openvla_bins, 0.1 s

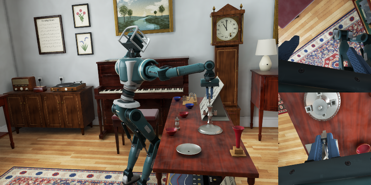R 461 29 1542, 7 97 22, -98 2 20, 13. L -18 -192 2568, 7 98 20, 48 14 -86, 110. Base. Camera 592, -6 -98 -21

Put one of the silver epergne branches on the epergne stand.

127 133 125 128 128 128 1 128 128 128 128 128 128 255 128 128 128
